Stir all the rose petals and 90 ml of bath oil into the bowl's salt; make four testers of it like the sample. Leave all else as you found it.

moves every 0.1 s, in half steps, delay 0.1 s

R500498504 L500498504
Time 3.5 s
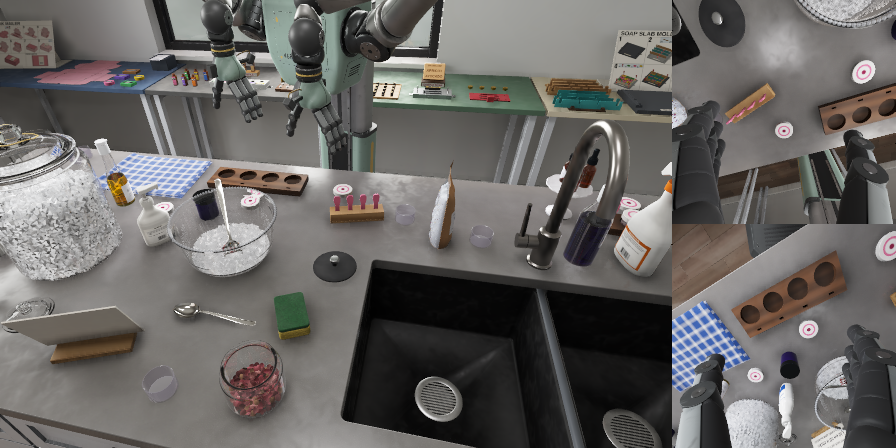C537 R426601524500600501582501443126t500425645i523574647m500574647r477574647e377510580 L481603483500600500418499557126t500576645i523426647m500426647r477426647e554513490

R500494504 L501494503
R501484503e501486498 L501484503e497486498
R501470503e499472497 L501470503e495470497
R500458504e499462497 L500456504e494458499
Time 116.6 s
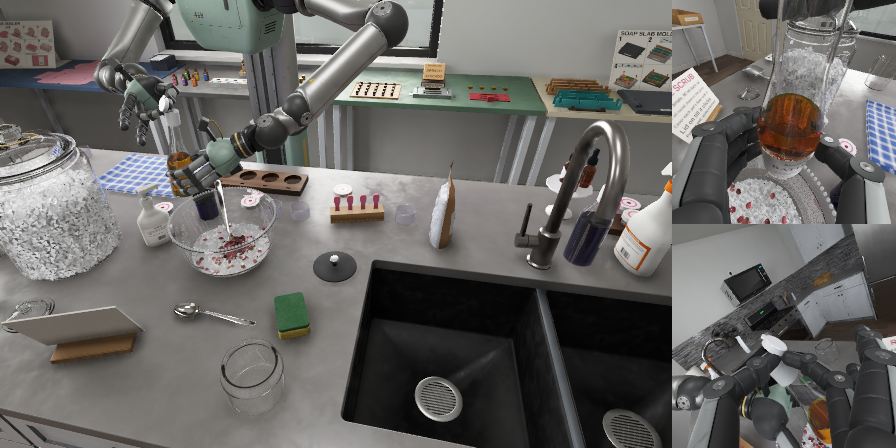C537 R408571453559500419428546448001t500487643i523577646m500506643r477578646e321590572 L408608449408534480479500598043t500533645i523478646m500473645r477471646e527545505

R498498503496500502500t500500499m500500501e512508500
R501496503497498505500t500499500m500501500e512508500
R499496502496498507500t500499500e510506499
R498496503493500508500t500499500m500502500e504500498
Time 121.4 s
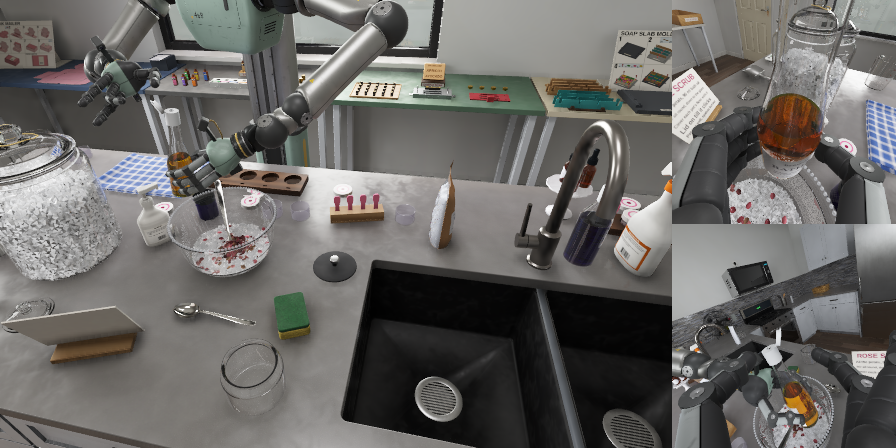C537 R392566465559500419422526443059t500461645i523603629m500537647r477602629e308589584 L408608449408534480479500598043t500533645i523479646m500473645r477471646e527545505

hold
L511496490
L523496472499504497500e492492490
L542498448501508494500
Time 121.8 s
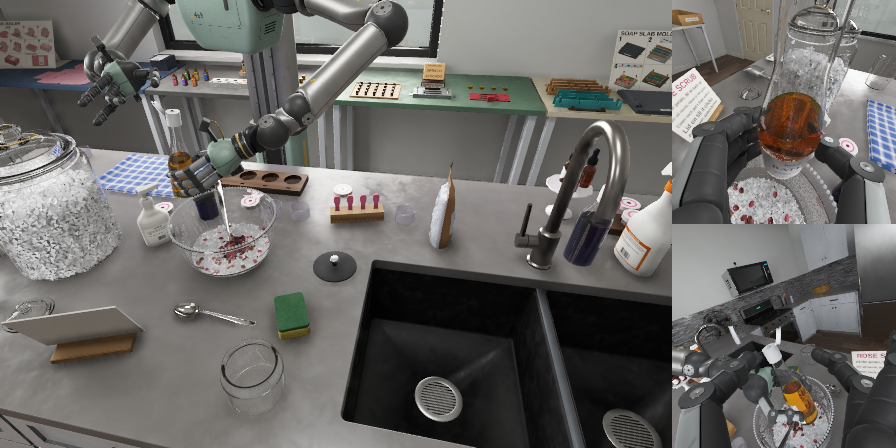C537 R392566465559500419422526443059t500461645i523603629m500537647r477602629e308589584 L411608446408535481480500598043t500533645i523479646m500473645r477471646e527544504

L556496428501508494500
L563498421501508494500
L564498419501510494500
L565506417501510494500
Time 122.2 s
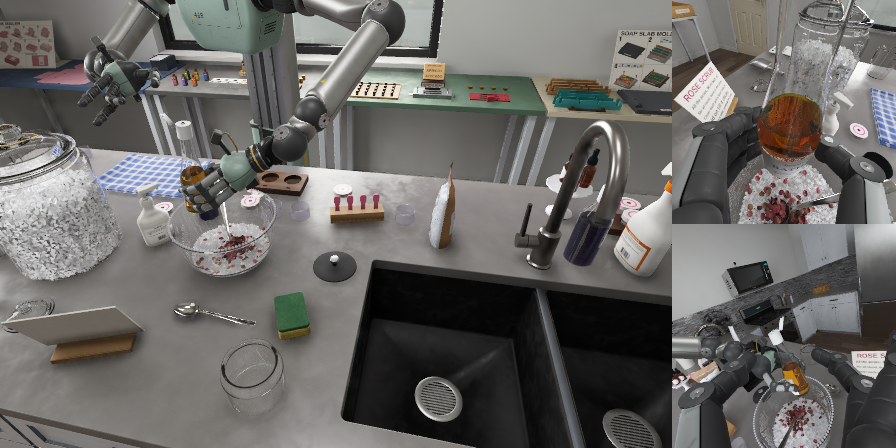C537 R392566465559500419422526443059t500461645i523603629m500537647r477602629e308589584 L425609429409539488487499599043t500533645i523479646m500473645r477471646e523543501

L567514417501510494500
L560522426493510492500
L547522435482506487500
L533512452467502481500
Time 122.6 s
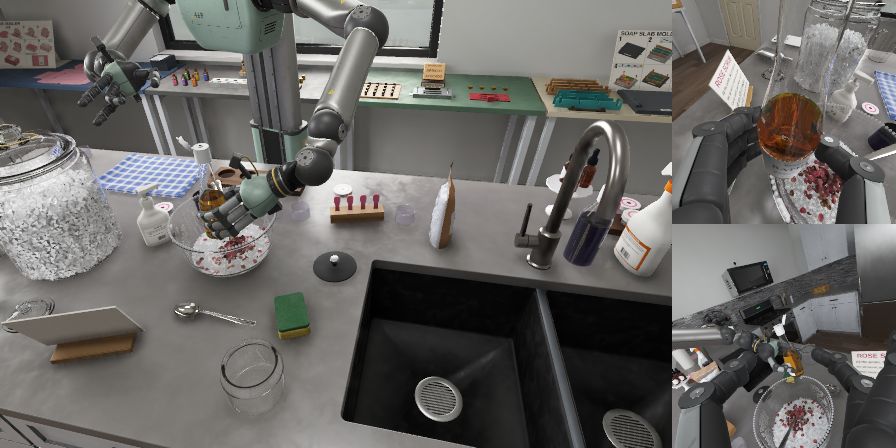C537 R392566465559500419422526443059t500461645i523603629m500537647r477602629e308589584 L437613414410544493494503600043t500533645i523479646m500473645r477471646e515545495

L519502472457502479500e499476497
L513496482450500478500e514472504
L510494483448500479500
L509496484448500479500
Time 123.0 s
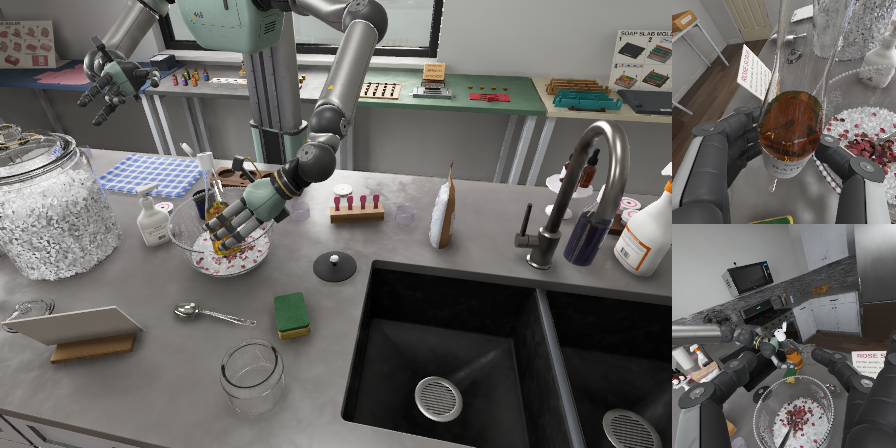C537 R392566465559500419422526443059t500461645i523603629m500537647r477602629e308589585 L441614405419553475499541591043t500533645i523479646m500473645r477471646e515540495

L507498483452500479500
L506496485451500481500
L504492489449500480500
L505492496450500478500
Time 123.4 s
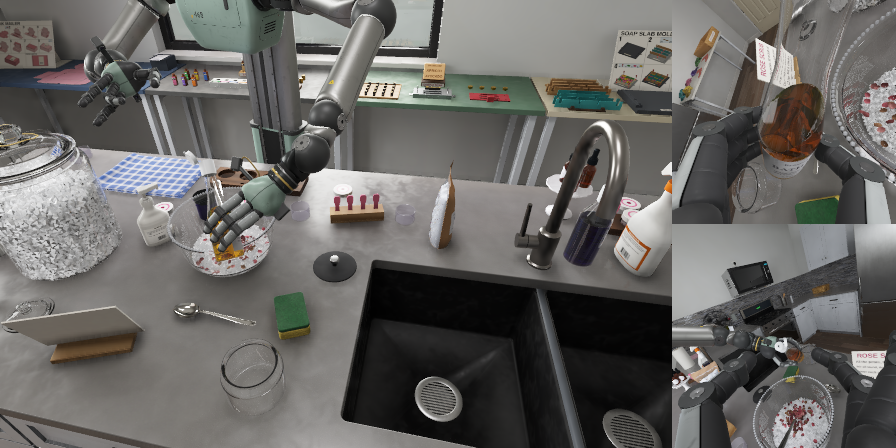C537 R392566465559500419422526443059t500461645i523603629m500537647r477602629e308589584 L443614401427552455507571570043t500533645i523479646m500473645r477471646e520539498

L504492498449500480500t500470491m500517495r500517494
L503492499449500480500
L500490500449500480500e502504501
L496488507449502480500
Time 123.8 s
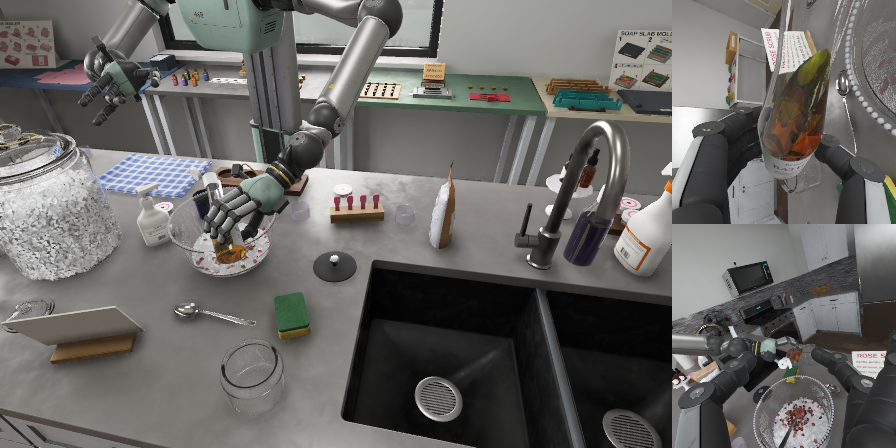C537 R392566465559500419422526443059t500461645i523603629m500537647r477602629e308589584 L444613399435542436521590539043t500534645i523479646m500473645r477471645e523540500

L494484510449502480500
L495478516452500479500
L492472521449500480500
L489466526449500480500
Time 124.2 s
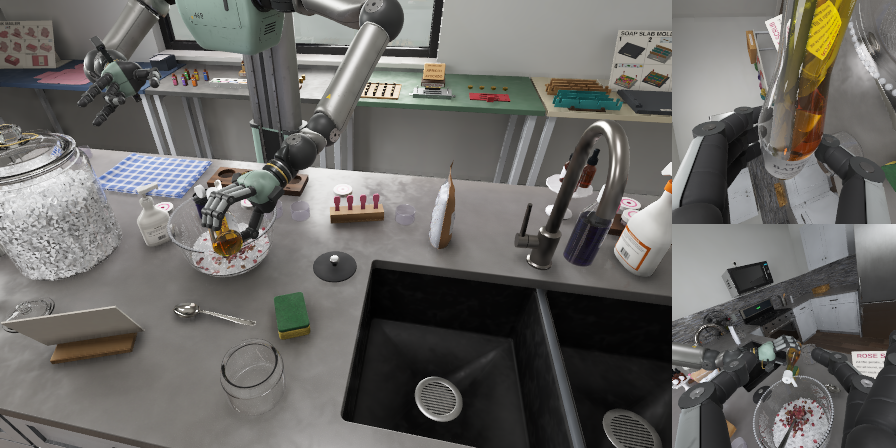C537 R392566465559500419422526443059t500461645i523603629m500537647r477602629e308589584 L443608401441525423536593503043t500534645i523479646m500473645r477471645e524542501

L486462531451500481500
L484460535451502481500
L483460541449502480500
L481458544449500480500
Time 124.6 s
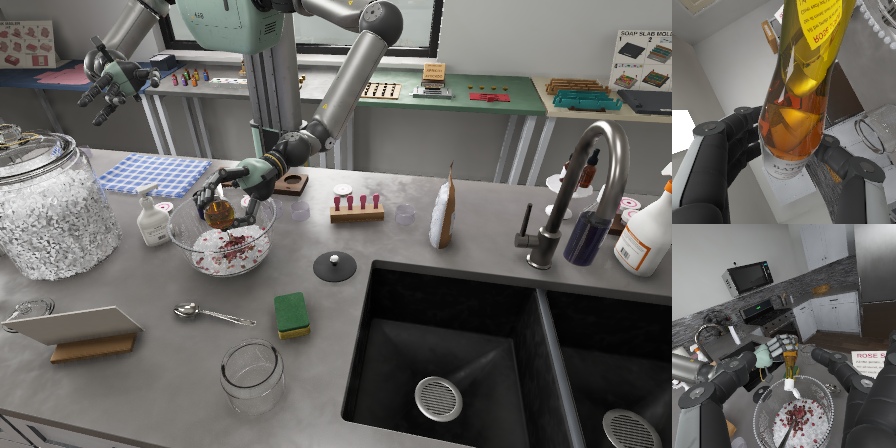C537 R392566465559500419422526443059t500461645i523603629m500537647r477602629e308589584 L440600408443504418550581469043t500534645i523479646m500473645r477471645e523545501

L479458548449500480500
L479460548451500481500
L480464546456502481500e486528496
L485472538466502487500e491522499
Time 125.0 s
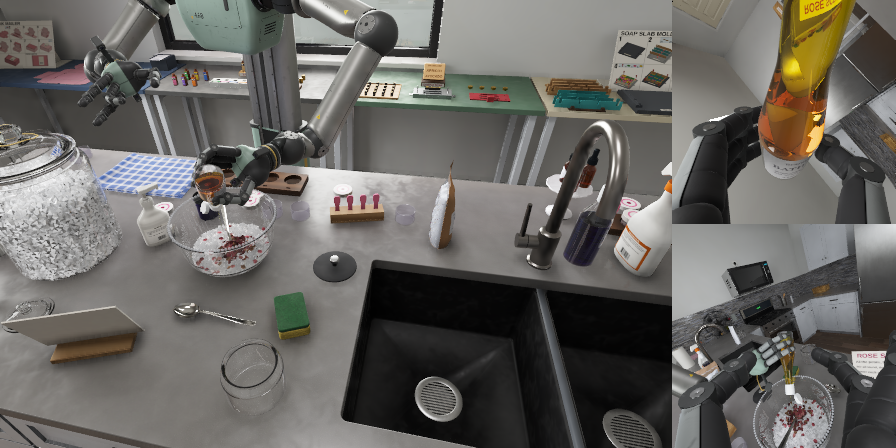C537 R392566465559500419422526443059t500461645i523603629m500537647r477602629e308589584 L436592418442484420561556444043t500534645i523479646m500473645r477471645e521550500

L490480524479500492500e493520500
L492488507490500497500e492512498
L494496494
L496498486
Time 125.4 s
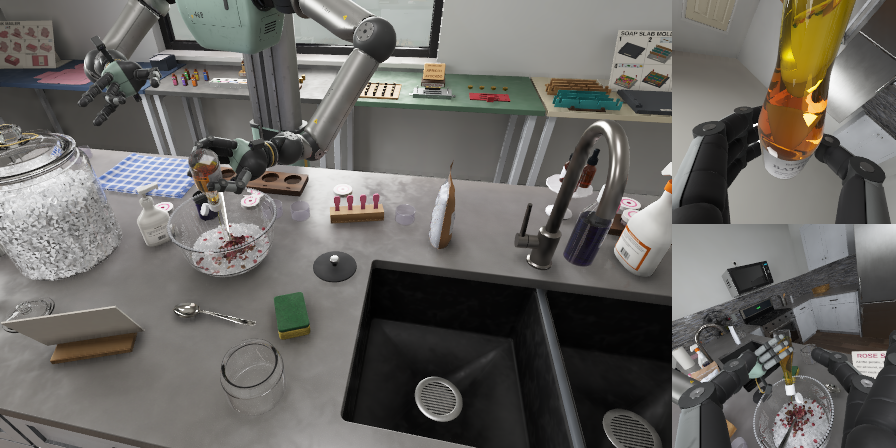C537 R392566465559500419422526443059t500461645i523603629m500537647r477602629e308589584 L434590420441478422563548439043t500534645i523479646m500473645r477471645e520552500

L501496487
L505496487
L509496489
L512496491
